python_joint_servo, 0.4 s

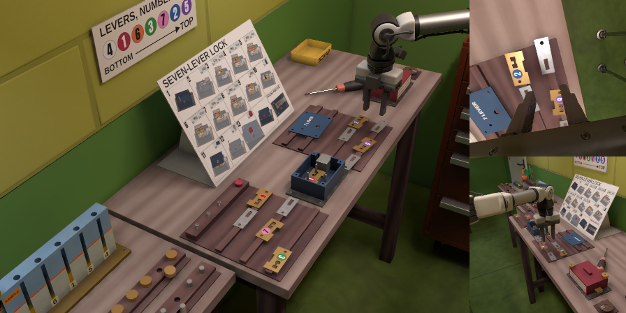R joints 79 103 -93 115 -79 82 -57, 652 -160 81, 0 1 -100, -100 -4 0, 37. Torso joints 660. Base. Camera 107 1068 882, 52 -61 -59, -78 -63 -4
arm.servo_j([1.382, 1.791, -1.615, 2.012, -1.380, 1.436, -0.997])
arm.gripper.move(0.037)
torso.move(0.660)
base.move(0.000, 0.000, 0.000)

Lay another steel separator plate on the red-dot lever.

arm.servo_j([1.451, 1.743, -1.681, 1.950, -1.442, 1.405, -1.116])
